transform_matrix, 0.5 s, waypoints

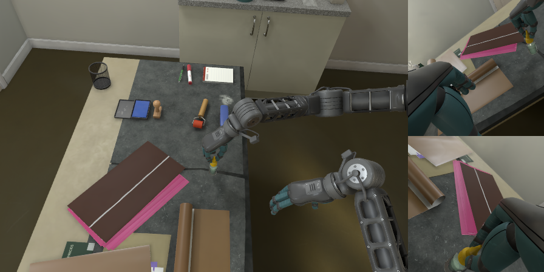R 731 -127 111, 0 1 -100, 94 33 0, 4, tips 15 31 124, 16 56 126, 6 44 66, -10 42 58. L 503 90 229, 0 0 -100, -100 0 0, 96, tips 15 12 123, 21 -106 124, 4 -106 125, -13 -107 122. Base. Camera 774 510 1021, 0 -63 -78, -100 -5 5
right matrix: -0.328 0.945 0.000 0.731 0.945 0.328 0.008 -0.127 0.007 0.003 -1.000 0.111; gripper: 0.004; thumb: 0.015 0.031 0.124; index: 0.016 0.056 0.126; middle: 0.006 0.044 0.066; ring: -0.010 0.042 0.058
left matrix: 0.000 -1.000 0.000 0.503 -1.000 0.000 -0.001 0.090 0.001 0.000 -1.000 0.229; gripper: 0.096; thumb: 0.015 0.012 0.123; index: 0.021 -0.106 0.124; middle: 0.004 -0.106 0.125; ring: -0.013 -0.107 0.122
base: 0.000 0.000 0.000

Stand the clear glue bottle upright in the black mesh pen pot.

right matrix: -0.259 0.966 -0.002 0.748 0.966 0.259 0.009 -0.155 0.009 0.001 -1.000 0.200; gripper: 0.000; thumb: 0.017 0.045 0.120; index: 0.019 0.042 0.121; middle: 0.006 0.045 0.062; ring: -0.011 0.043 0.056
left matrix: 0.000 -1.000 -0.004 0.503 -1.000 0.000 -0.001 0.090 0.001 0.004 -1.000 0.229
